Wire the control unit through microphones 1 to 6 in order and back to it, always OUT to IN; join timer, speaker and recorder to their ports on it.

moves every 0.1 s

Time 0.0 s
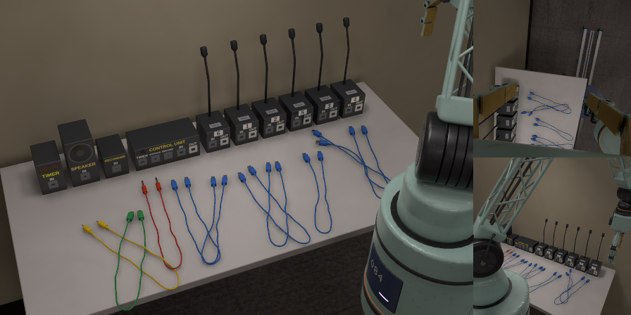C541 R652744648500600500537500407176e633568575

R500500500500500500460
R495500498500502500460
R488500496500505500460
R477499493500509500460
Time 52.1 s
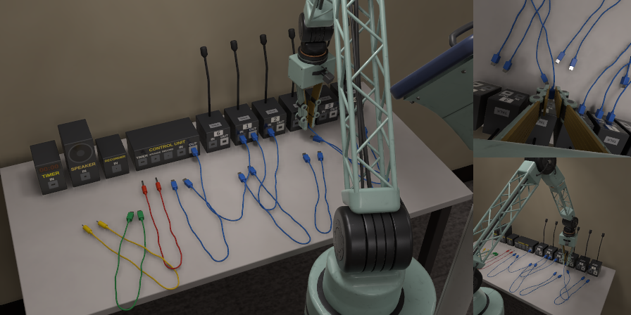C541 R556812654501600500412501452014e562632584

R458506490499510501500
R466512493499508501500
R480515497500505502500
R491515500
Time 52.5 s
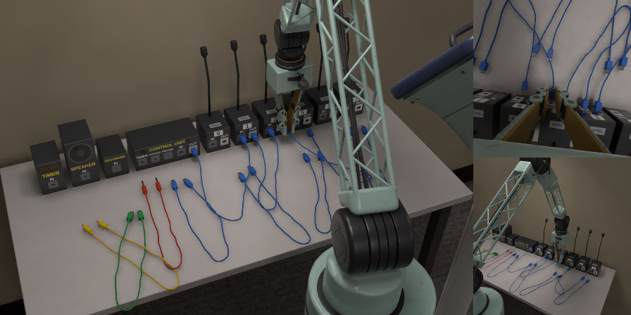C541 R542816650502600500408502462014e553634585

R498510502
hold
hold
hold
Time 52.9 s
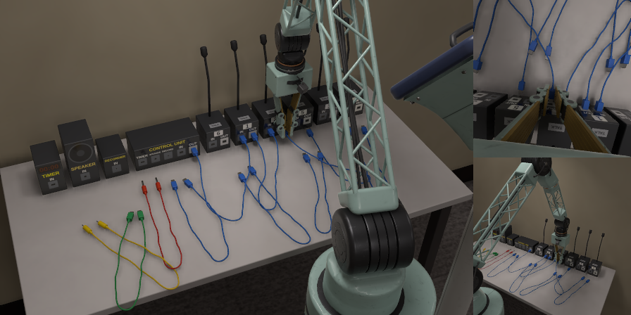C541 R541818651500600500407500462014e553635587

hold
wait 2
R500500501
R499500503
R499500504
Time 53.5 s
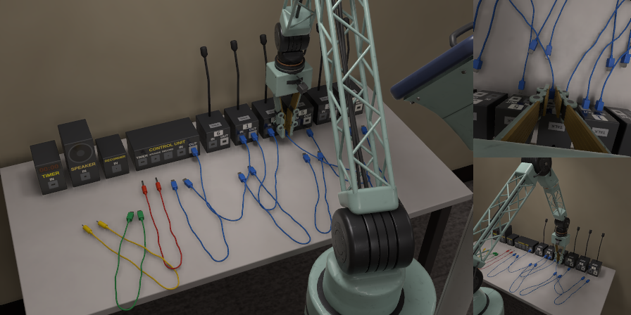C541 R541818652500600500407500462014e553636587

R498500505
R498500505
R498500504
R498501505
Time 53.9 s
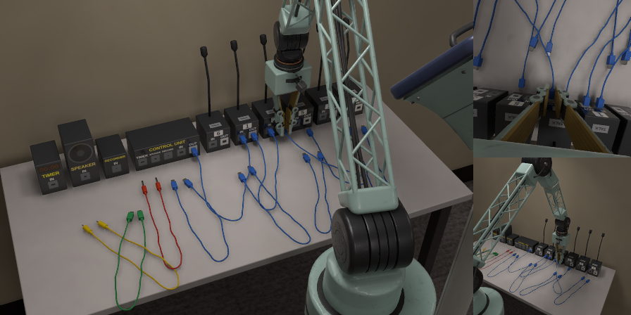C541 R540818653500600500407500462014e553636587

R498501505
R497501506
R497501507
R497501509502500501500
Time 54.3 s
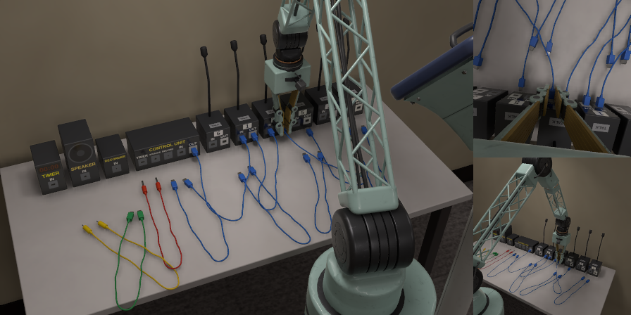C541 R540818654500600499407500462014e552637588

R496501510
R496501511
R500501501500500500500
R500501501501500500500
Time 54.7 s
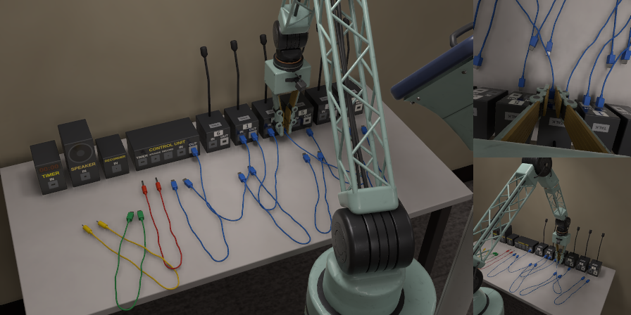C541 R540818654500600500407500462014e552637588

hold
hold
hold
hold
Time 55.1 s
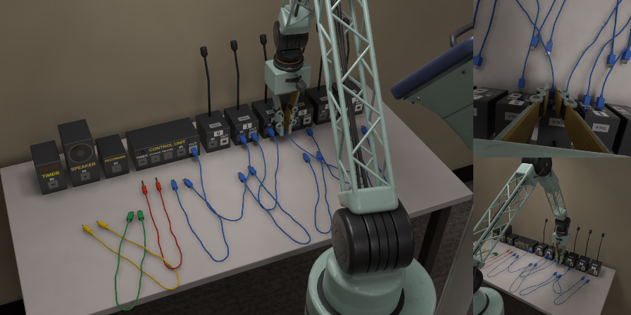C541 R540818654500600500407500462014e553637588

hold
hold
R499501502502500501500
R499502504504500501500
R498502504505500502500
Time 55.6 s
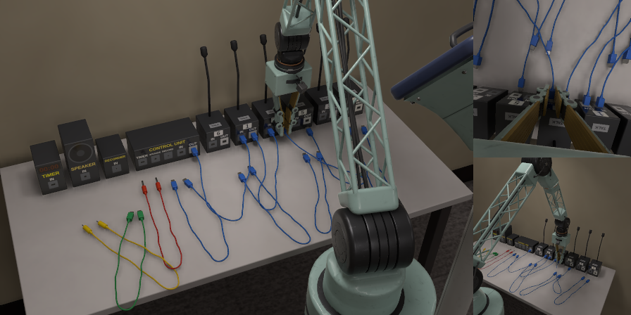C541 R540818654499600503407500462014e553636587

R498502504504500502500
R499502503504500502500
R500501502504500502500
R500501501503500501500
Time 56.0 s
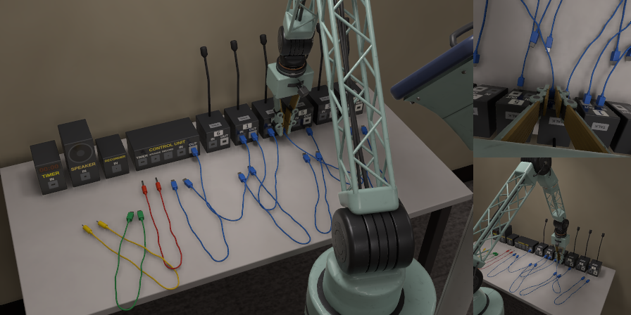C541 R540819654496599510407500462014e554634586

hold
hold
hold
R500501500501500501500
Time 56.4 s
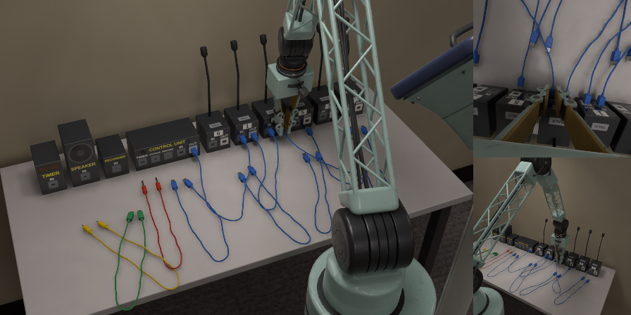C541 R540819654496599510407500462014e554634586

hold
R500500500501500500500
hold
hold
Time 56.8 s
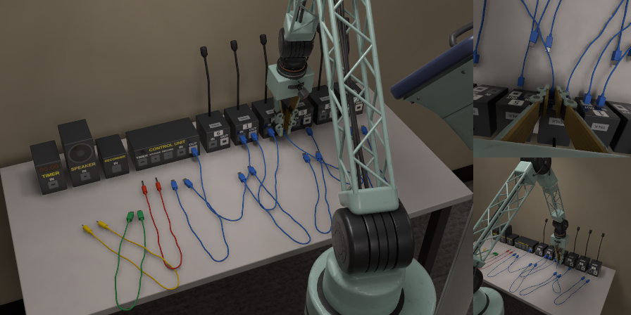C541 R540819654496599511407500462014e554634585

R500500500500500501516
R500500500500500500500
hold
hold
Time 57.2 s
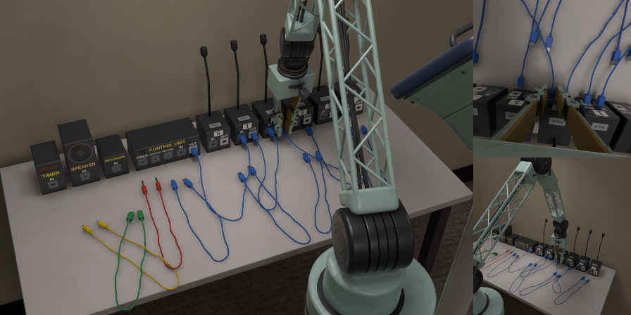C541 R540819654495599511407500462029e554634585

hold
hold
hold
hold
R500495499
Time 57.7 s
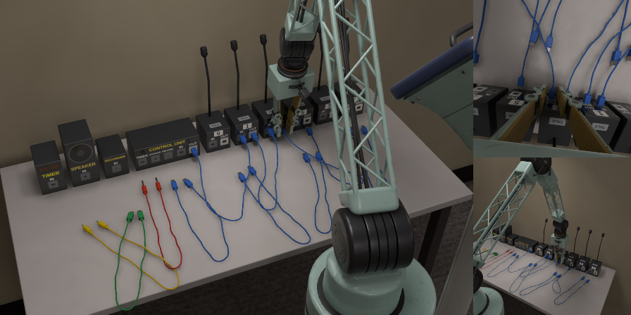C541 R540819654495599511407500462030e554634585

R502488498
R509480499499502499500
R517478501497503499490
R528485509495505499500
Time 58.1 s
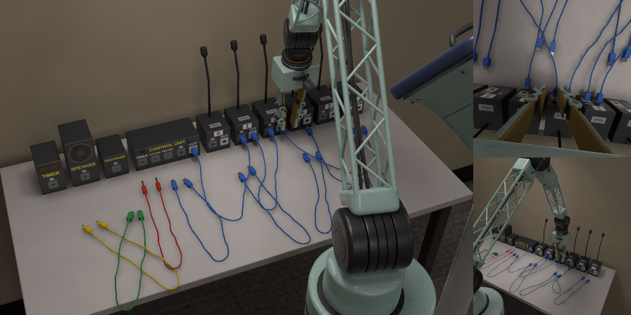C541 R545811654496600509406500465030e557630581

R537495515494506498500
R538503517494506498500
R534503514495505498500
R525502511497504498500
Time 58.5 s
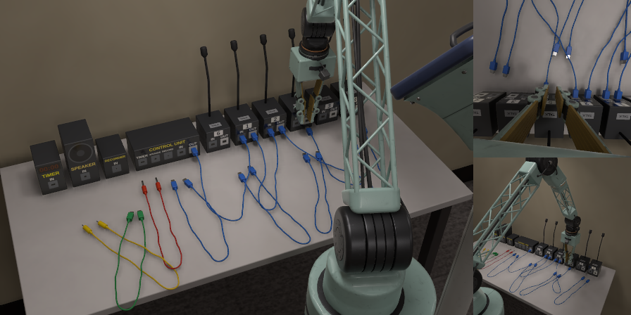C541 R559811661498600501404499473020e565633586

R518502508498503498500
R508501504
R503501501
hold
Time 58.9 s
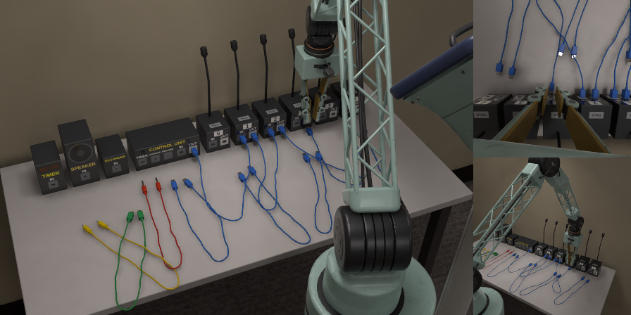C541 R562811662499600500403499474020e567635588

hold
hold
hold
hold
R500507499
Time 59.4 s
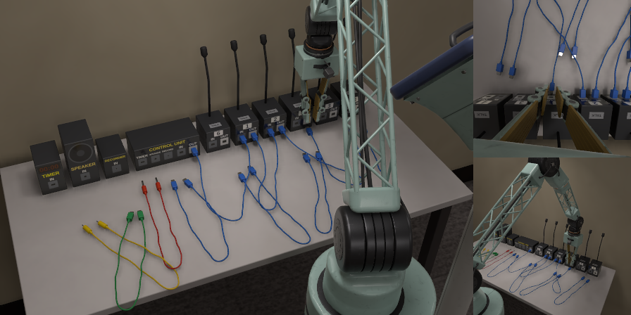C541 R563811662500600500403500474020e567635588

R501515497500499500500
R501524497500498500500
R501527497500498500500
R500525498
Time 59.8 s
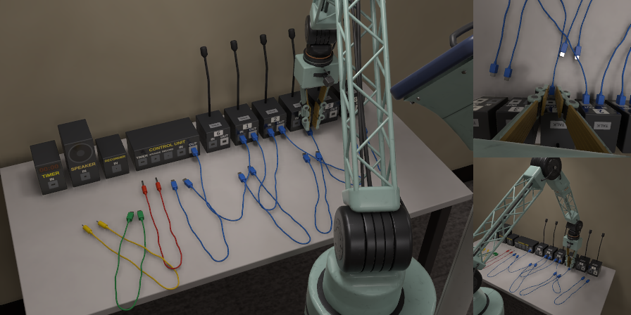C541 R563820661500600500404500472020e567639592

R500520499
R500510500
hold
hold
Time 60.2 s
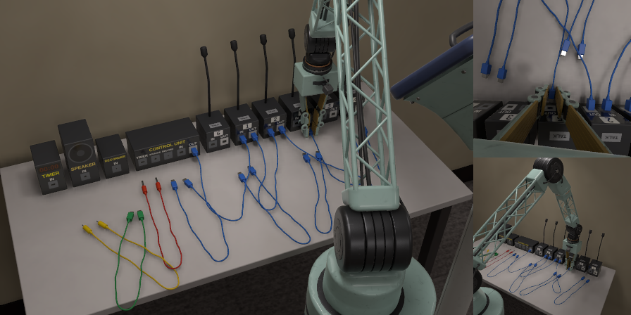C541 R563825661500600500404500472020e567643595

R500499500500500500479
R500500500
hold
hold
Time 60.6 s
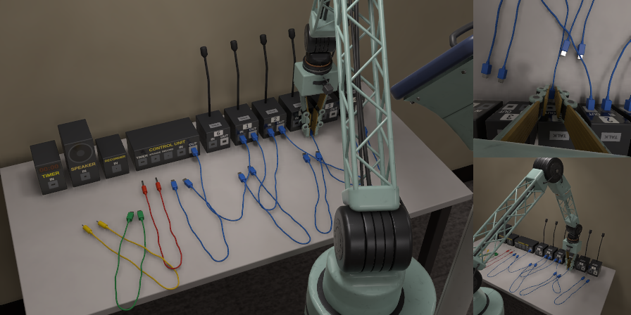C541 R563825661500600500404500472015e567642595

hold
hold
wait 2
R500494500
R500486500
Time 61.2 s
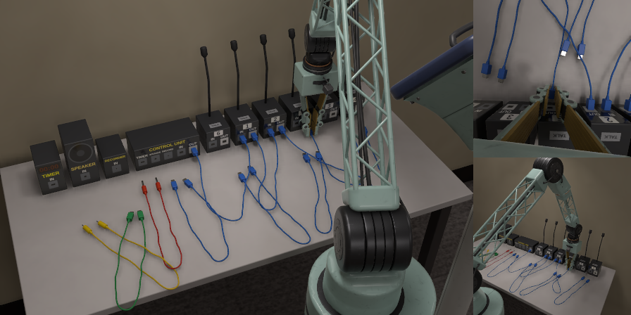C541 R563825661500600500404500472014e567642595

R502476500500498499500
R506471502500496499500
R519475506500495500500
R531485510500495500500
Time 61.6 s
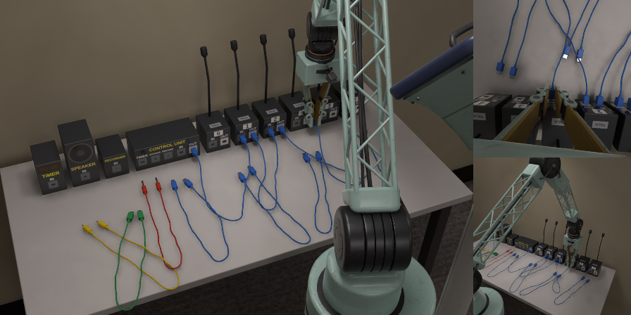C541 R566814662501600501405501468014e569636589

R535499512499495501500
R528510510499496500500
R516515507
R506515503501499498500
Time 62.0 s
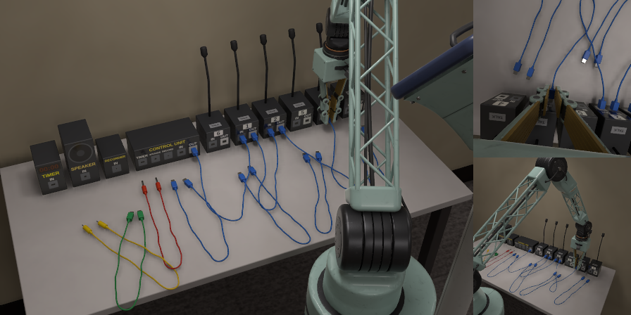C541 R578816666499600499407498463014e577640592

R500509501
R499504500
hold
hold
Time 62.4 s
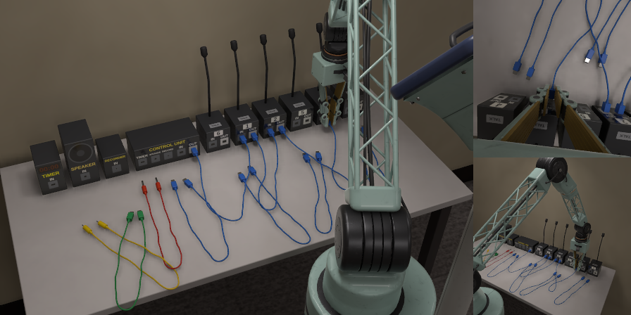C541 R577819666501600500407501462014e576641593

hold
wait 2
R500500501
R499500503
R498500504
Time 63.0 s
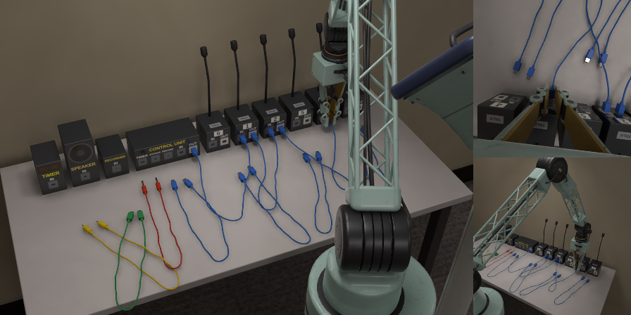C541 R577819666500600500407500462014e576641594

R498500505
R498500505
R499500505
R498500505
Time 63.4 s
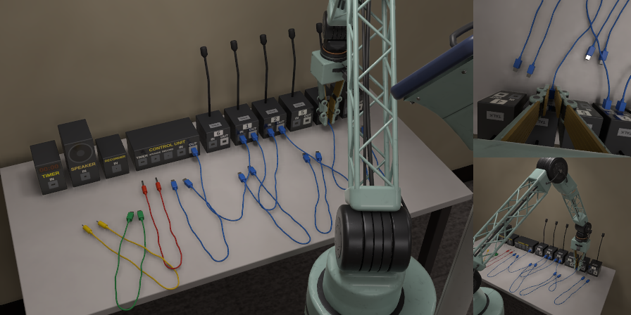C541 R577818668500600500407500462014e575642594

R498500505
R498500505501500501500
R498500506
R498500506
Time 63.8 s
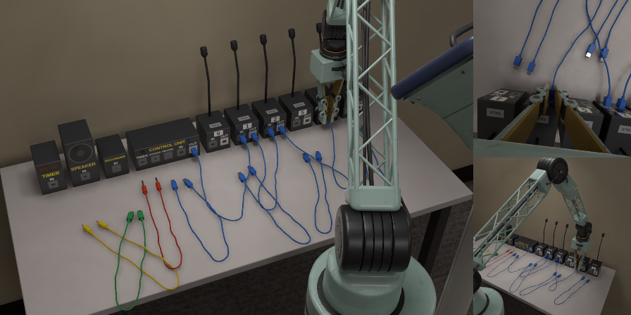C541 R576818670500600500408500462014e575642595

R498500506502500500500
R497500506
R497500506502500501500
hold
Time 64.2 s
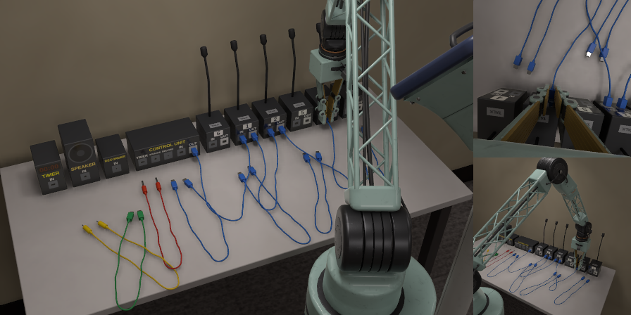C541 R576818670500600500407500462014e575643595

hold
R499500503501500500500
R501500500
hold
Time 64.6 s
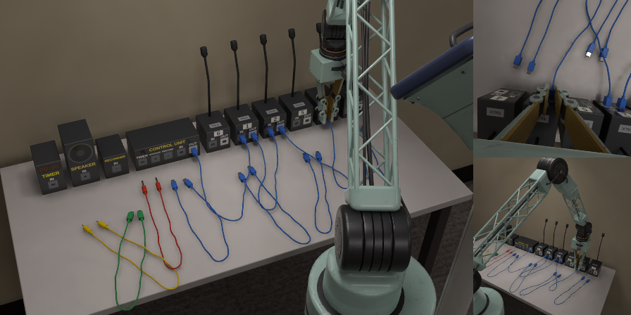C541 R576818670500600500407500462014e575642595

R500500499500500500500
hold
hold
hold
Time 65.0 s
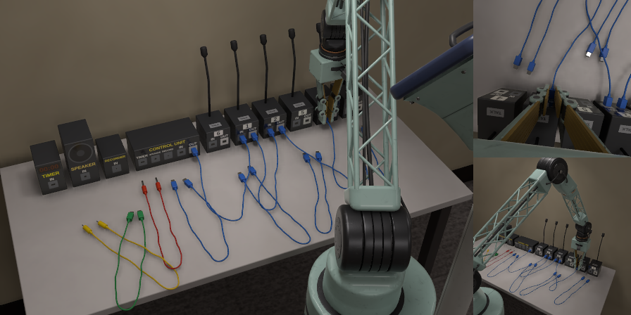C541 R576818670501600500407501462014e575642595

R500500500500500501516
hold
hold
hold
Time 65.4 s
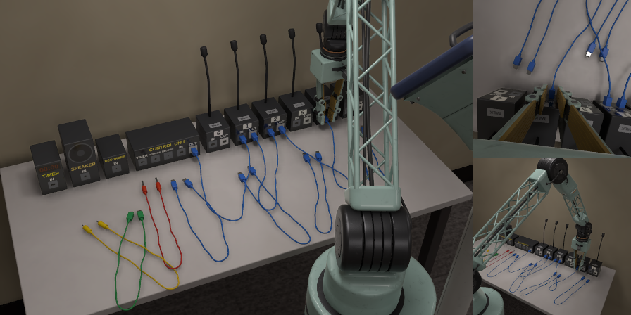C541 R576818670499600501407500462031e575642595

hold
hold
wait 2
R501492498
R504485496500501500490
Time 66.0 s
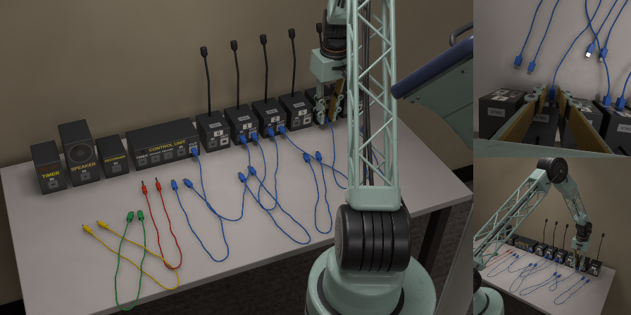C541 R576817669500600500407500462030e575642594

R516479495500506500500
R528482496500512500500
R538490497499516500500
R541498499499516500500
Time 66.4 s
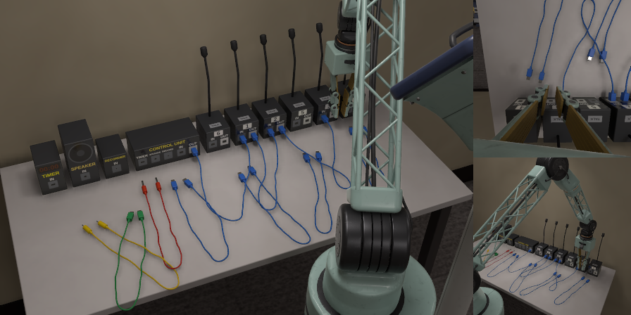C541 R588811668500600501402500479020e581637590

R535503501499512500500
R525502500500508500500
R512501500500504499500
hold
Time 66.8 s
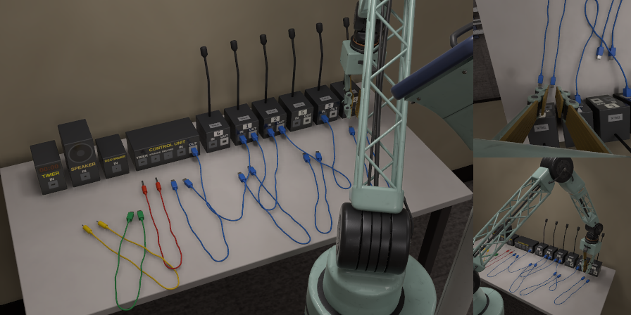C541 R598811668499600500401499489020e588638590

hold
R500500500500500499500
hold
hold
hold
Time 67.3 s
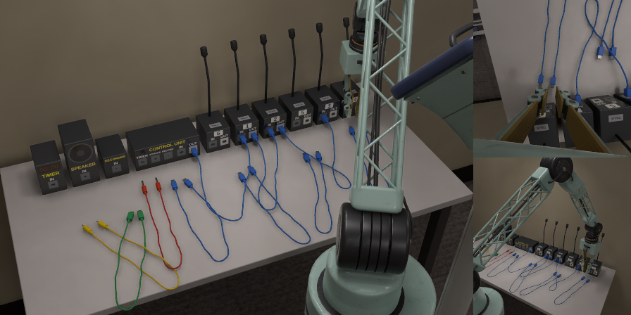C541 R597811668500600500401500489020e588638590

R500503492
R501508485
R501519483
R501530487
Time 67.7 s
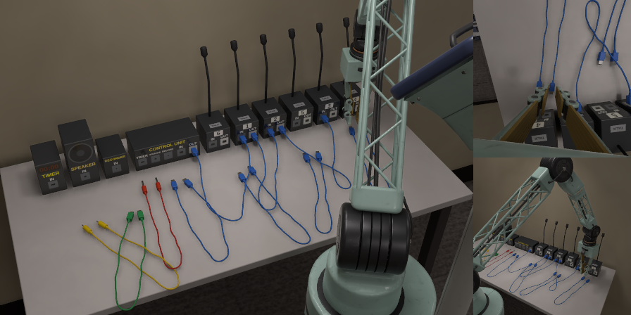C541 R598817663500600500401500489020e588638590

R501532492
R501524497
R500511500
R500504500
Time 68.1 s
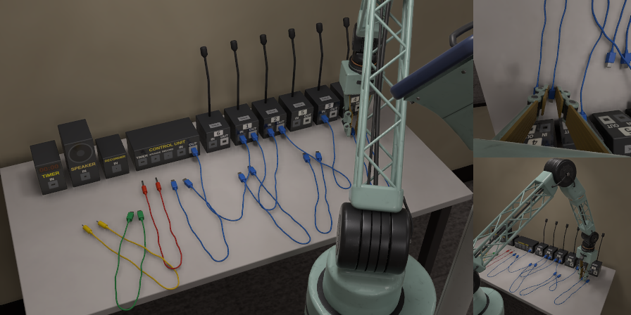C541 R598825661500600500401500489020e589643595

hold
R500500500500501500479
hold
hold
hold
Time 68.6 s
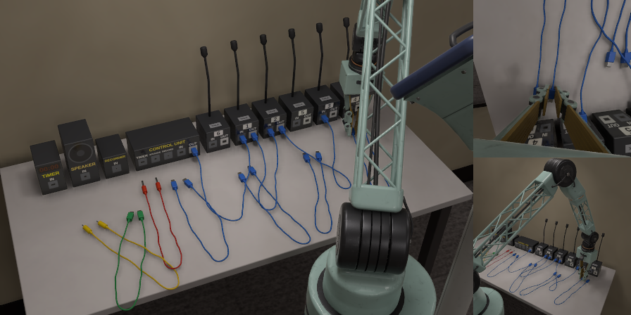C541 R598825661500600500400500490015e589643595

hold
hold
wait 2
R500492500500499500500
R499482500500497500500
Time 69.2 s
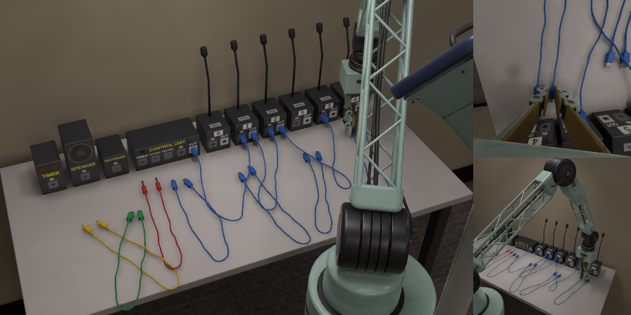C541 R598823661500600500401500489014e589643594

R493470503500491500500
R486468508500485500500
R477481515499482499500
R473500520499483500500
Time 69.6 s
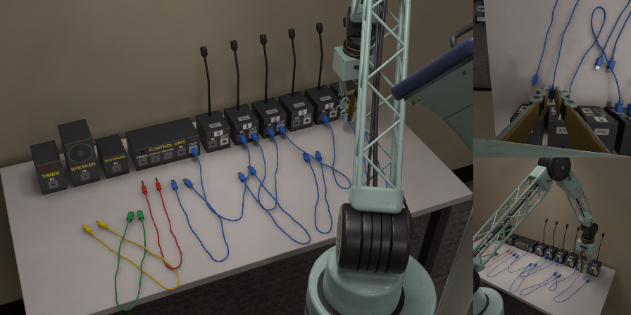C541 R591813665500600500405500469014e585637590

R478514518499489500500
R488516512
R496511506502499501500
hold
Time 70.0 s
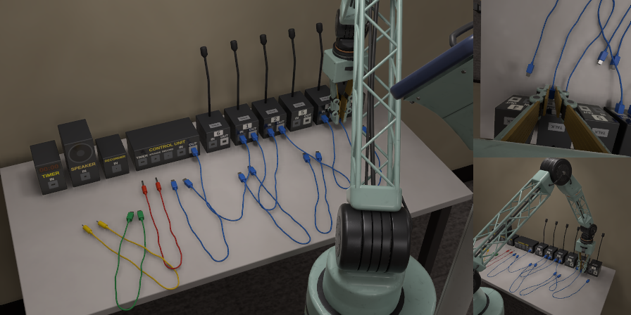C541 R587819670500600499407500462014e581643595

hold
hold
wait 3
R500501501
R499501502
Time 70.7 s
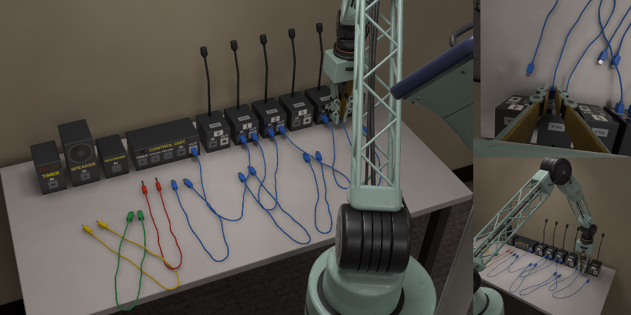C541 R587819670500600500407500462014e582643595

R499500504
R498500505
R498500505
R498500504
